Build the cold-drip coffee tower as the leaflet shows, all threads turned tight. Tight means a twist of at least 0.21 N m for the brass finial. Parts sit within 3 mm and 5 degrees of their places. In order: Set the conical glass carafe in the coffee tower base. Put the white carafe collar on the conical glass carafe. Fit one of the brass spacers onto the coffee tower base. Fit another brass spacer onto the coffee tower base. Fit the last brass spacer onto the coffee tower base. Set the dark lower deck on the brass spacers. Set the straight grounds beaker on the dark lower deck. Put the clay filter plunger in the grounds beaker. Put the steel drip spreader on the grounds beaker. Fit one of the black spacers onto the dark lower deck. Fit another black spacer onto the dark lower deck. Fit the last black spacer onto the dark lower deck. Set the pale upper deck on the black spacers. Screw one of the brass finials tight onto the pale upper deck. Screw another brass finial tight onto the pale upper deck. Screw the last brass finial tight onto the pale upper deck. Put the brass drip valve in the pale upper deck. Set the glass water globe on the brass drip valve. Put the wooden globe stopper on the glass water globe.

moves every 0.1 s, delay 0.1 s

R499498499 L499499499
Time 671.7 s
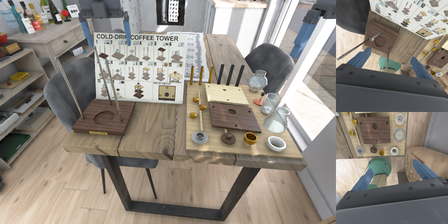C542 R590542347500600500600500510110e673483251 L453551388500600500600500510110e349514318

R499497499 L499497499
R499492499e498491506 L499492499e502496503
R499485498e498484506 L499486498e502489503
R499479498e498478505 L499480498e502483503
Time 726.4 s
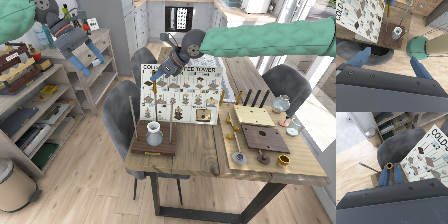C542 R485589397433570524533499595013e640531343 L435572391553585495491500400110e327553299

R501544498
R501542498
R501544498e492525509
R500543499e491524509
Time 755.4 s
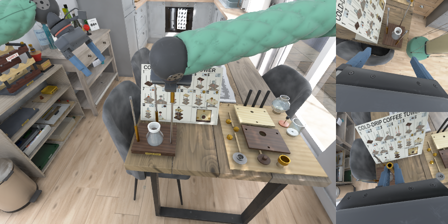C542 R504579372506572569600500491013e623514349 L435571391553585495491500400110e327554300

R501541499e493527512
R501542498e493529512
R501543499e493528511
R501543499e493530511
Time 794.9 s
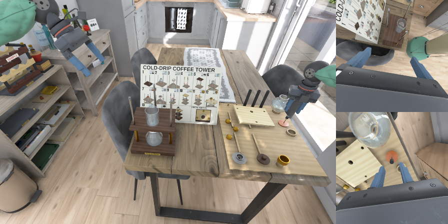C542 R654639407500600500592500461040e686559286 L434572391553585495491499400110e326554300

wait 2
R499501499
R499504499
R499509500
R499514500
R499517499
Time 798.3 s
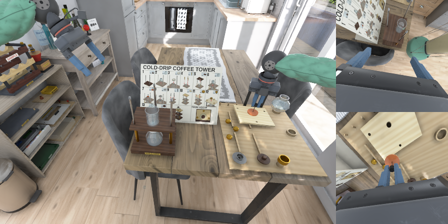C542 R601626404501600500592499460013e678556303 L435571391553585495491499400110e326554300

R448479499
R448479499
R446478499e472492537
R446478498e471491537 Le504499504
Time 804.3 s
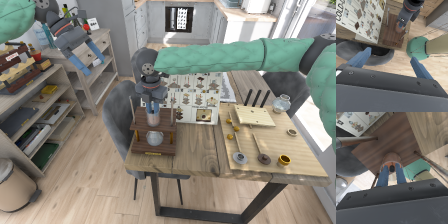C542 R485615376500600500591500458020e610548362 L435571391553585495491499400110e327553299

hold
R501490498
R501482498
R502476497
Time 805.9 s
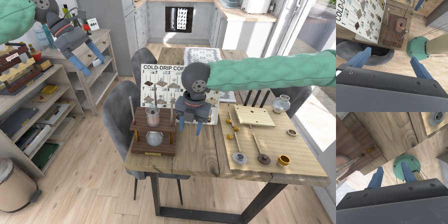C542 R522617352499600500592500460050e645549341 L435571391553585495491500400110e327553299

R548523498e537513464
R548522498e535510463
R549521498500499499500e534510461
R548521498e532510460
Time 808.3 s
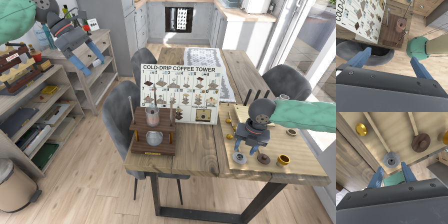C542 R578647353500600500592500461050e684561291 L435571391553585495491499400110e326553300

hold
hold
hold
R500502499
R499505499
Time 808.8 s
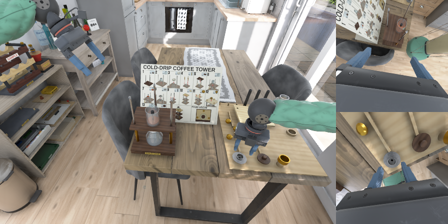C542 R578647353500600500592500461050e684561291 L435571391553585495491499400110e327553300

R499511499
R499515499
R499518499501500500500
R499517499
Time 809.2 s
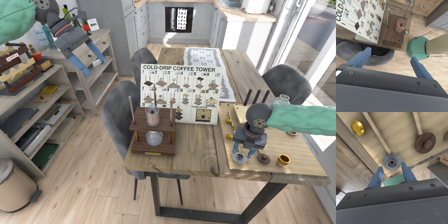C542 R578652353500600500592500461050e683562292 L435571392553585495491499400110e327553300

R500513499
R500507499
hold
R499500499
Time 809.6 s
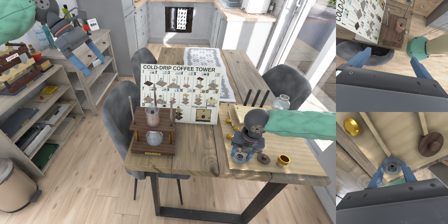C542 R578658353500600500592500461050e683564293 L435571391553585495491499400110e326553300

R499499499500500500473
hold
hold
hold
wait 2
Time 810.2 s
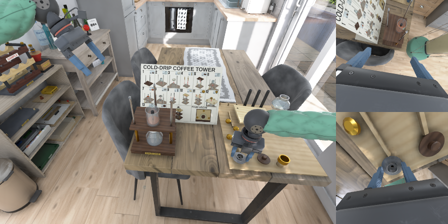C542 R577658353500600500592500461034e683564293 L435571391553585495491499400110e327553300

hold
hold
R500498499500500500493
R500498499500500500504
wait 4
R499490499
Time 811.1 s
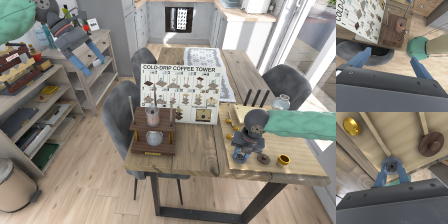C542 R578658353500600500592500461029e683564293 L435571391553585495491499400110e327553300

R497480499e498492505
R487469500
R474462501
R462462501
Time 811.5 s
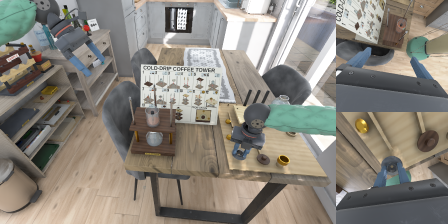C542 R574649353500600500592501461029e682562294 L435572391553585495491500400110e326554300

R456466501
R452468499e472492547
R452470498500501500500e470489547
R451470497
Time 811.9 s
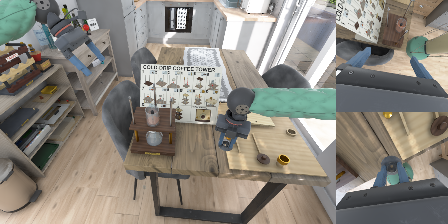C542 R555635353500600500592500461029e674559309 L435571391553585494491499400110e327553300

R451471496
R451471495
R451471496e460488543
R453472497e459485540
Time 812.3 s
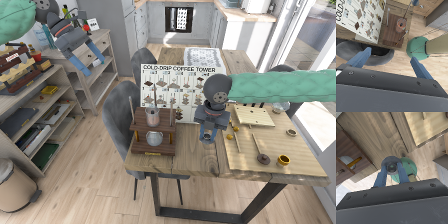C542 R532621352500600500592500461029e656553332 L435571391553585495491499400110e327553300

R452471498500501500500e456484539
R452471500
R453473503
R453474508
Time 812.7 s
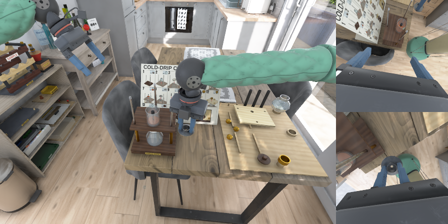C542 R514611352501600500592499460029e641547344 L435571391553585495491499400110e327553299

R454476514500501501500
R458479524e456491523
R464485532e463492518
R470491539
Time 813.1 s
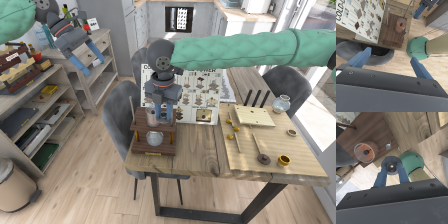C542 R493601362500600500591500459029e618541357 L435571391553585495491500400110e327553299

R476497542501501500500
R485503531
R493508517
R498508506
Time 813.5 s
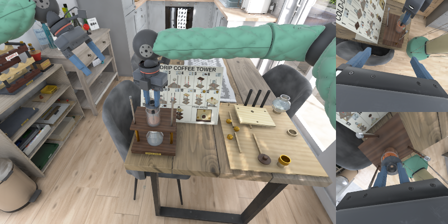C542 R485602375501600500591500458029e610542361 L435571391553585494491499400110e328553299

R501505501
R502503499
R501503499
hold
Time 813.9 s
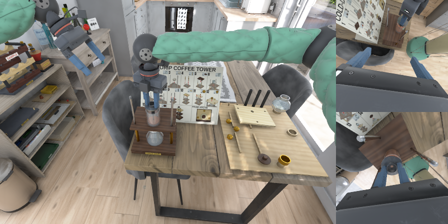C542 R484605376500600500591500458029e610543362 L435571391553585495491500400110e327553299

hold
hold
hold
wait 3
R503498499
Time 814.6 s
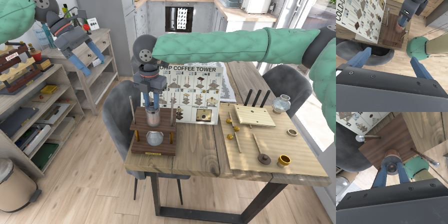C542 R484605376500600500591500458029e610543361 L435571391553585495491500400110e327553299

hold
hold
hold
R501499499
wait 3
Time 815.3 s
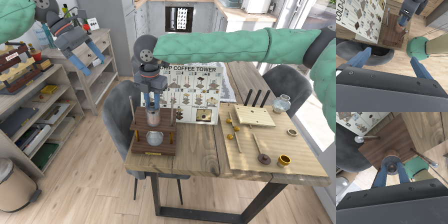C542 R485605376500600500591500458029e610543361 L435571391553585495491499400110e327553299

R501500498
R501502498499500501500
R501503499
R501503499
R501504499
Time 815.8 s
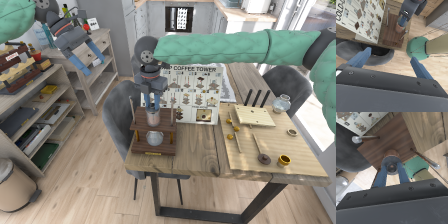C542 R485606376500600499591500458029e610545361 L435571391553585495491499400110e327553299

R501504499
hold
hold
hold
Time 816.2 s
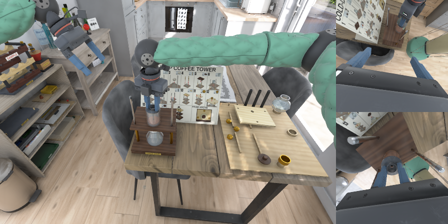C542 R485608376500600499591500458029e610546361 L435571391553585495491499400110e327553299

R501500499
R501502499500500500513
hold
hold
hold
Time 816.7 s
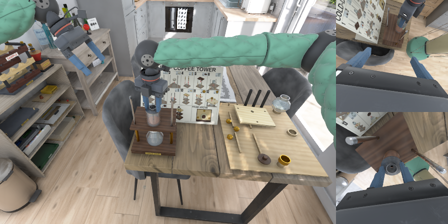C542 R485609376500600499591500458042e610546361 L435571391553585495491500400110e327553299

hold
hold
R501491499e497496501
R502483499
R506478502
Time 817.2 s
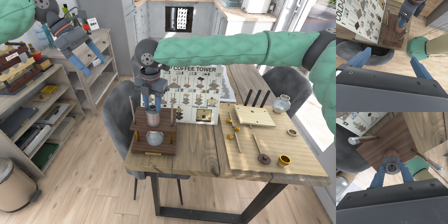C542 R485606376500600499591500458042e611544361 L435571391553585495491500400110e327553299

R514478508501500500492
R527483518503502498500
R538491526504504496500
R543498530505504496500e523497489
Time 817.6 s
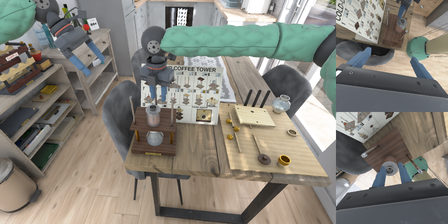C542 R495600383502600503590499456034e618540358 L435571391553585495491500400110e327553299

R546502531505503496500e524499488
R547505528504503497500e525503487
R547506524504503497500e524506487
R549507523506504495500e525505486
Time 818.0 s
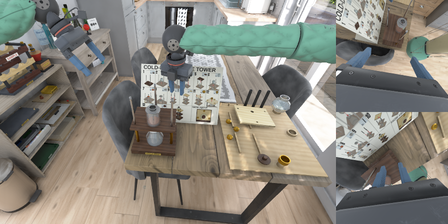C542 R512602395507599508588498452034e627540353 L435571391553585495491500400110e327553299

R550508521507505494500e521504487
R551508520508506494500e521504486
R551509518508506494500e520504486
R552509518508506494500e521505485
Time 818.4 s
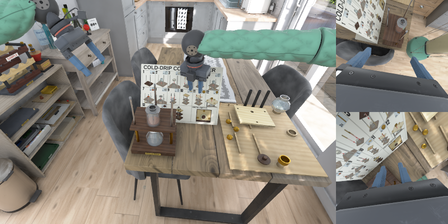C542 R533606404516597517583496445034e639541345 L435571391553585495491500400110e327553299

R551509517508505494500e520506485
R551510516508505494500e519507485
R551511516508506493500e516507487
R551510517508506493500e514506488
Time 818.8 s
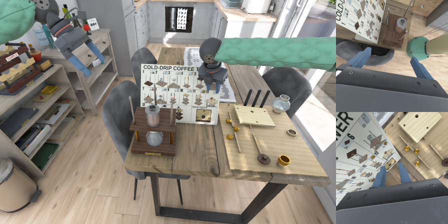C542 R555610412526593527578496438034e649542337 L435571391553585495491499400110e327553299

R550511518508506493500e513509489
R550512519509506493500e510508491
R548513519509506493500
R549514521509507493500
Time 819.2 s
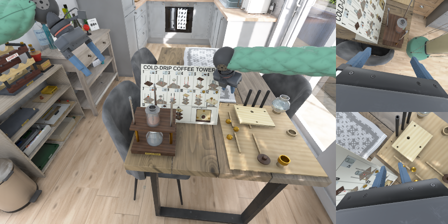C542 R580617422540585536571496429034e658545329 L435571391553585495491500400110e327553299

R546515522509507492500e502510499
R545517523511507491500e499509502
R543519523511508491500e495511506
R539522522507505494500e495513506
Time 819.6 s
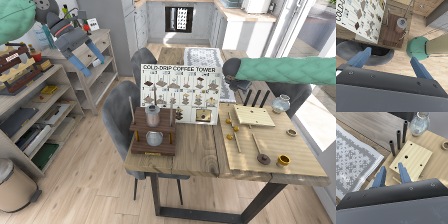C542 R599625432554573542562499422034e660549327 L435571391553585495491500400110e326553299

R534524521504502497500e496514506
R524518515
R514513509
R505507503
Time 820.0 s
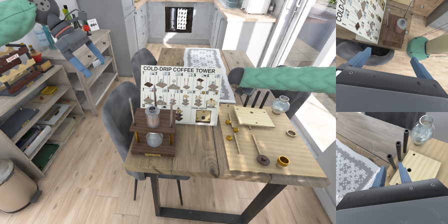C542 R610636439556570543560500420034e660554327 L435573391553585495491499400110e326554299

R501500500500500500500
R499498499
hold
hold
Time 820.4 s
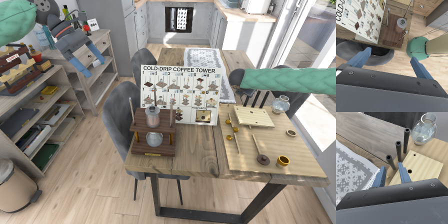C542 R611636440556571543560500420034e660555327 L435573391553585495491499400110e326554299

hold
hold
hold
R498498499
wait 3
